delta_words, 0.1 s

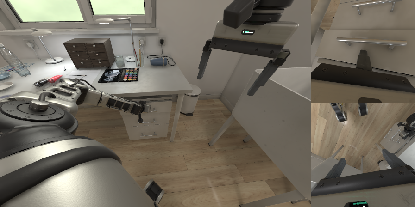R 175 134 236, 0 100 0, -77 0 63, 110. L -69 547 570, 22 65 73, -96 1 29, 0. Camera 608, 0 67 74, 100 0 0

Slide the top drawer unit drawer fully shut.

R right 0 L left 1 away 9 tipaway 0
